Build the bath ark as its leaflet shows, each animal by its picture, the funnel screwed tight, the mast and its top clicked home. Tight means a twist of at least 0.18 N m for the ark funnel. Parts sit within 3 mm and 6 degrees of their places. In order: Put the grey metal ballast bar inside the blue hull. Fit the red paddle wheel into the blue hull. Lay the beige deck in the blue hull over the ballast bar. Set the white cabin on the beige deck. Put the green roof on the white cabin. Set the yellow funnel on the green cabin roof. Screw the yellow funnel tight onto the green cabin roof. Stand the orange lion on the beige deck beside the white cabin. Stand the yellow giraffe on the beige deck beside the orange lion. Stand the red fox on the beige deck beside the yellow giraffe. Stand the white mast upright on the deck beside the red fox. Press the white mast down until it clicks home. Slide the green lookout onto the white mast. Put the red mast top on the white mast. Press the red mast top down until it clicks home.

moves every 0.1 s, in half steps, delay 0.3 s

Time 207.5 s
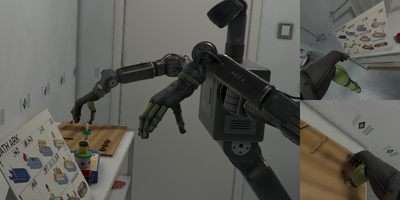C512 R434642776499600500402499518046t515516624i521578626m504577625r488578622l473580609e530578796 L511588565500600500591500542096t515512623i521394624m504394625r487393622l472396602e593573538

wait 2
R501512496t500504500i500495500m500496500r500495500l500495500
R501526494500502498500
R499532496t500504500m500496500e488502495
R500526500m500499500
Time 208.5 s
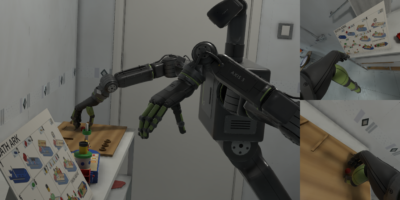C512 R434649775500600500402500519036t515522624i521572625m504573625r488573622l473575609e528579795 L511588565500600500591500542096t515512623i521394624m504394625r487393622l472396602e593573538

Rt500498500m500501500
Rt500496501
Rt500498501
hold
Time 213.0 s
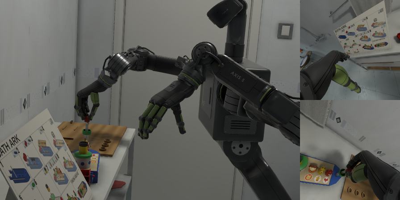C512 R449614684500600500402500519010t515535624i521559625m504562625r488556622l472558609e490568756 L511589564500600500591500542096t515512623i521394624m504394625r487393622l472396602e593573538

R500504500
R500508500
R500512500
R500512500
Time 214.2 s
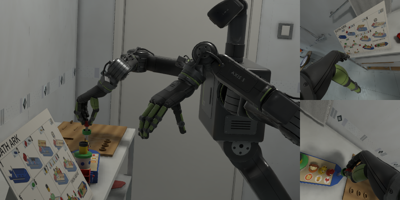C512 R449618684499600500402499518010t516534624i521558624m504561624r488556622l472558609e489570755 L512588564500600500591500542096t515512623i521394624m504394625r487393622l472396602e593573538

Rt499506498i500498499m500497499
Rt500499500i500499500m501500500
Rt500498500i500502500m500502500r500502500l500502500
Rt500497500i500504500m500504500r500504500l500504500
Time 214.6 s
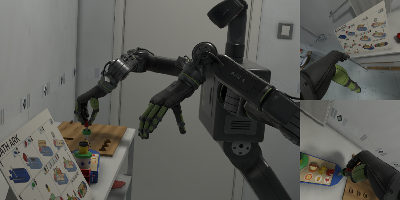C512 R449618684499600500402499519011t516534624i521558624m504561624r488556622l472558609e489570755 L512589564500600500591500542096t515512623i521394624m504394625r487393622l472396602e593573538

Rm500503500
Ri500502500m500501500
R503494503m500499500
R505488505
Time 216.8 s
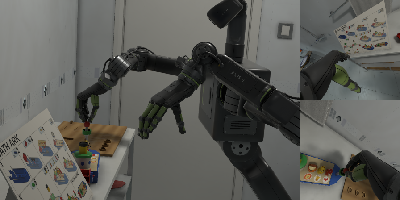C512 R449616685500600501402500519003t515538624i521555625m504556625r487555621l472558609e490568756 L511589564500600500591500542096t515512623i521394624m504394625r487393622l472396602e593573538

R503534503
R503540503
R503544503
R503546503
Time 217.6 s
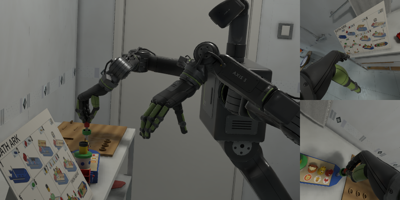C512 R449616684497600499402497518001t515539623i521555625m504556624r487551621l472553609e490570756 L512588565500600500591500542096t515512623i521394624m504394625r487393622l472396602e593573538

R503534503
R503522503
R503508503
R503502503
R503502503
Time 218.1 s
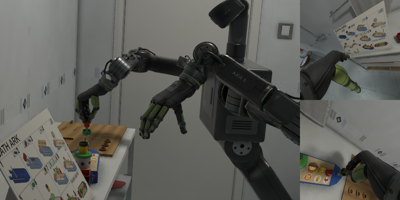C512 R449616684499600500402499518002t515539623i521555625m504556625r487551621l472553609e490570756 L512588564500600500591500542096t515512623i521394624m504394625r487393622l472396602e593573538

hold
Ri500498499
hold
Rt500502500i500499500m500499500
Rt500499500i500500501m500499500
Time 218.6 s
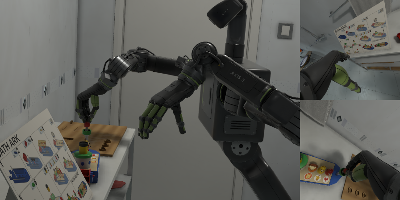C512 R449616684500600500402500518001t515539623i521555625m504556625r487551621l472553609e490569756 L511588564500600500591500542096t515512623i521394624m504394625r487393622l472396602e593573538

Rt500498500i500502500m500502500r500502500l500502500
Rt500495500i500504500m500505500r500505500l500505500
Rt500491501i500510500m500509500r500509499l500511500
Rt500489501i500511500r500513500l500510500
Rt500493501i500511500l500508500
Rt500498500i500503500l500506500
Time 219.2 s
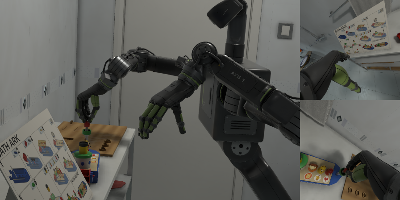C512 R449616684500600500402500518010t515534623i521558625m504561625r488556621l472558609e490570756 L511588564500600500591500542096t515512623i521394624m504394625r487393622l472396602e593573538

R500502502
R500510502t500501500i500498500
R502514501i500498500
R502510501
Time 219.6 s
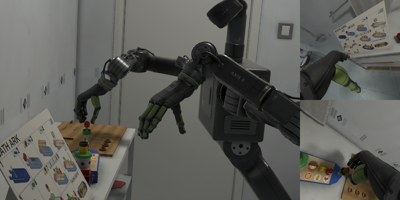C512 R449617685500600500402500518023t515528624i521567625m504565625r487566621l472567609e490570756 L511588564500600500591500542096t515512623i521394624m504394625r487393622l472396602e593573538

R502506501
hold
hold
hold
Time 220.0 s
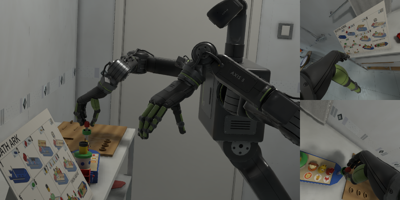C512 R449620685500600500402500518021t515528624i521565625m504565625r487566621l472568609e490571756 L511588564500600500591500542096t515512623i521394624m504394625r487393622l472396602e593573538

Rt500504500i500496500m500495500r500496500l500495500
hold
Rt500504500i500496500m500495500r500496500l500495500
Rt500504500i500501500m500496500r500496500l500496500
Rt500502500i500499500m500500499r500495500l500495500
Rt500505498i500497499m500500499
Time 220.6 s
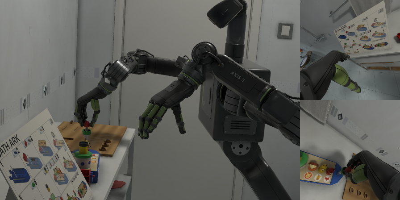C512 R449620684500600500402500518015t515531624i521562625m504561625r487562621l472564609e490571756 L511589564500600500591500542096t515512623i521394624m504394625r487393622l472396602e593573538

R501496504i500496499r500497500
R501492504t500506498i500495499m500498500r500497500l500498500
R500490502t500504499e500490500
R500490502t500506499e500490498
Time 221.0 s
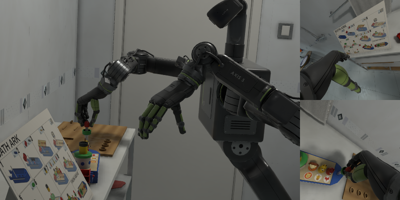C512 R449620684500600500402500518013t515533624i521562625m504560625r487557621l472558609e490571756 L511589564500600500591500542096t515512623i521394624m504394625r487393622l472396602e593573538

Rt501507499i499495499e500496500
Rt501509498
Rt501510497i499494498m500498499
Ri500493498
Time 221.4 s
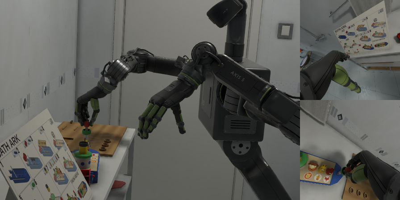C512 R449619684500600500402500518013t515532624i521562626m504559625r487555621l472557609e490570756 L511589564500600500591500542096t515512623i521394624m504394625r487393622l472396602e594572538

Rt501511497
Ri500492497
Rt500510497
R503496503t500505499i500496499m500499500
R503500503t500500499i500500501m500500501
Rt500498500i500502500m500502500r500502500l500502500
R502498501t500496500i500504500m500504500r500505500l500505500
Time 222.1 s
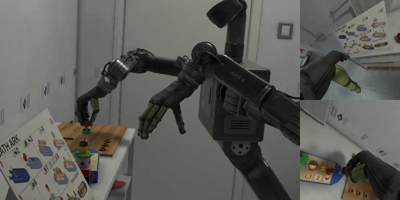C512 R449619684500600500402500518012t515533624i522562626m504559625r487555621l472557609e490570756 L511589564500600500591500542096t515512623i521394624m504394625r487393622l472396602e593572538

Rt500490500i499510499m500512499r500511500l500516500
Rt500482500i499517499m500517500r500523500l500521500
R502486501t500485500i500513499m500515500l500517500
R502464501t500491500i500507500m500509500r500513500l501510500
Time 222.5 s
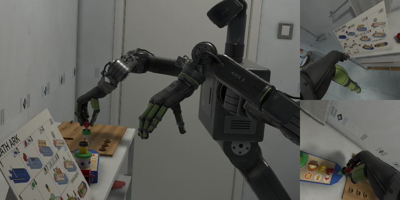C512 R449619685500600500402500518027t515526624i521569626m504567625r487563621l472567609e490570756 L511588564500600500591500542096t515512623i521394624m504394625r487393622l472396602e593572538

R510444514
R524436537
R537438559l500501500e532468554
R545440573e543468566
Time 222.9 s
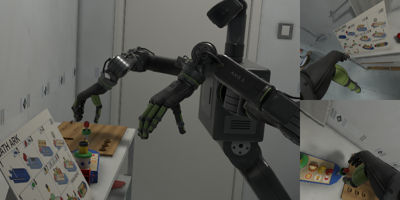C512 R450611686500600500402500518050t515514624i521580625m504579625r487579621l473581609e490568757 L511589564500600500591500542096t515512623i521394624m504394625r487393622l472396602e593572538

R545446573
R542456568
R534472553
R524492537
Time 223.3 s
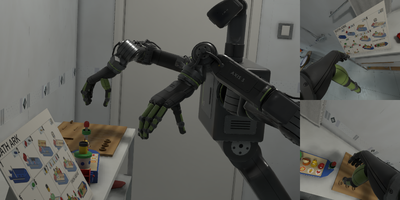C512 R458600699500600500402500518051t515514624i521579625m504579625r487580621l472582609e499562770 L511588565500600500591500542096t515512623i521394624m504394625r487393622l472396602e593573538

R514504521
R505504511
hold
hold
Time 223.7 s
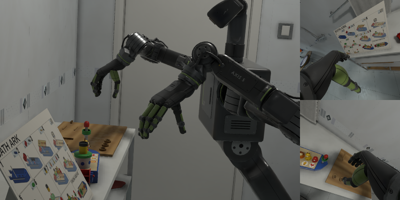C512 R463597708500600500402500518051t515514624i521579625m504579625r487580621l472582609e505562778 L511588565500600500591500542096t515512623i521394624m504394625r487393622l472396602e593573538

hold
hold
hold
hold
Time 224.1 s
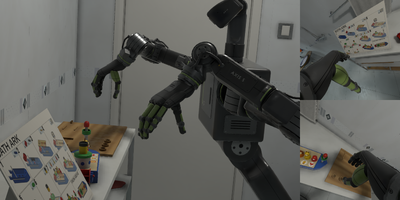C512 R463597708501600500402501518051t515514624i521579625m504579625r487580621l472582609e505562778 L511588564500600500591500542096t515512623i521394624m504394625r487393622l472396602e593573538

hold
hold
hold
hold
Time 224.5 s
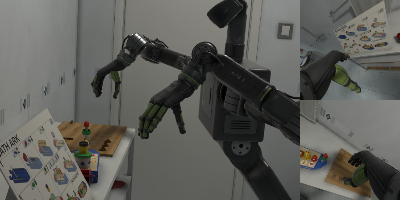C512 R463597708501600500402501518051t515514624i521579625m504579625r487580621l472582609e505562778 L511588565500600500591500542096t515512623i521394624m504394625r487393622l472396602e593573538

hold
hold
hold
hold
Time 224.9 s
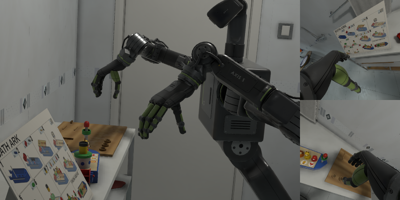C512 R463597708501600500402501518051t515514624i521579625m504579625r487580621l472582609e505562778 L511588565500600500591500542096t515512623i521394624m504394625r487393622l472396602e593573538

done
